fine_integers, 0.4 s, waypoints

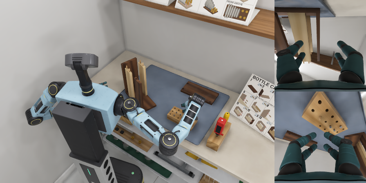R 338 -497 140, 44 24 -87, -49 87 0, 18, tips 18 -17 131, 19 17 131, -19 17 131, -19 -17 131. L 363 89 118, 81 -59 0, 59 81 0, 86, tips 19 51 131, 19 -51 131, -19 -51 131, -19 51 131. Base. Camera -655 -645 1291, 63 32 -71, 37 -92 -8
33798,-49716,14006,-6683,25407,1760,1807,1814,-1720,13077,1857,1707,13121,-1857,1695,13064,-1857,-1657,13067,36317,8889,11761,4946,15125,-4951,8607,1868,5111,13129,1857,-5116,13128,-1857,-5129,13130,-1857,5087,13110,0,0,0

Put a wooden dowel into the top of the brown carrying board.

33899,-49734,7855,-6686,25417,1810,1813,1813,-1724,13075,1857,1665,13113,-1857,1703,13059,-1857,-1579,13058,36306,8869,11764,4947,15132,-4953,8642,1867,5156,13160,1857,-5162,13118,-1857,-5201,13121,-1857,5091,13104,-3,-21,-1
